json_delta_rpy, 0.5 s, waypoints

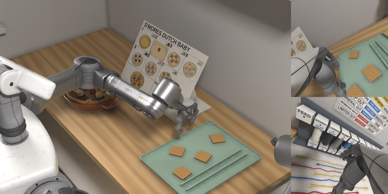R 714 -410 237, 0 0 -100, 97 -26 0, 104, tips 9 -10 133, 25 112 135, 7 113 135, -11 113 131. L 685 157 106, -1 0 -100, -92 -40 1, 33, tips 14 -17 127, 17 -85 128, 7 -47 79, -11 -43 70. Base. Camera -81 -942 1163, 39 72 -57, 87 -48 -1

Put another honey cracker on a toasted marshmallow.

{"right": {"position": {"x": 0.0, "y": -0.4, "z": 0.0}, "rotation": {"roll": 0.1, "pitch": 0.0, "yaw": 0.0}}, "left": {"position": {"x": 25.1, "y": -80.3, "z": -51.5}, "rotation": {"roll": 0.3, "pitch": -0.5, "yaw": 2.6}, "grip": 0.35, "thumb": {"thumb_x": 0.0, "thumb_y": 2.4, "thumb_z": -0.5}, "index": {"index_x": -0.5, "index_y": -2.4, "index_z": 0.0}, "middle": {"middle_x": 0.0, "middle_y": -0.2, "middle_z": 1.6}, "ring": {"ring_x": 0.0, "ring_y": -0.2, "ring_z": 1.6}}}
